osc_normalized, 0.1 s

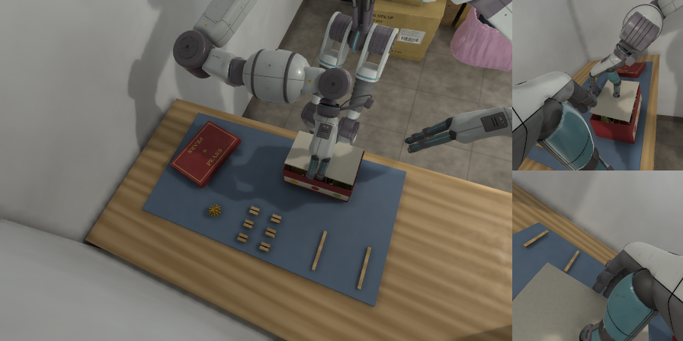R 542 160 148, 13 1 -99, 97 18 13, 54, tips 21 17 153, 29 91 155, 6 91 154. L 385 401 274, -9 -33 -94, -72 67 -17, 119, tips 21 14 152, 30 -130 154, 6 -130 154. Base. Camera 929 300 965, -30 -34 -89, -55 83 -13

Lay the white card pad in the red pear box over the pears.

[0.007, 0.002, -0.015, 0.000, 0.000, 0.000, 0.34, 0.000, 0.000, 0.000, 0.000, 0.000, 0.000, 0.000, 0.000, 0.000, 0.000, 0.000, 0.000, 0.000, 0.000, 0.000, -1.00, 0.000, 0.000, 0.000, 0.000, 0.000, 0.000, 0.000, 0.000, 0.000, 0.000, 0.000, 0.000]
